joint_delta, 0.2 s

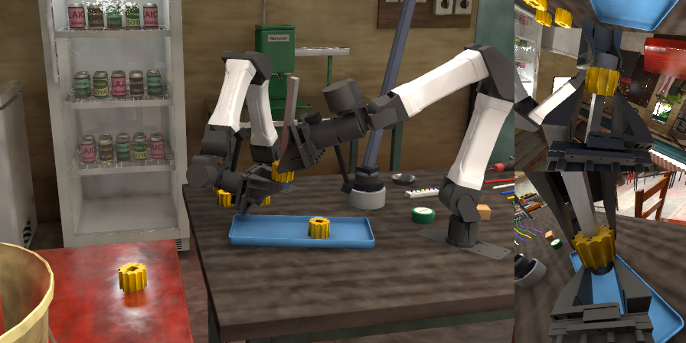R joints 21 21 122 22 13 109, 315 -13 106, -30 93 -22, 95 29 -6, 37. L joints 41 -15 133 -5 65 -6, 314 -5 147, 36 -86 -36, 91 41 -7, 48. Camera 1231 821 509, -68 -68 -29, -71 71 0

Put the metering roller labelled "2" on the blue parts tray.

R500500500500500500490 L500500500500502500498
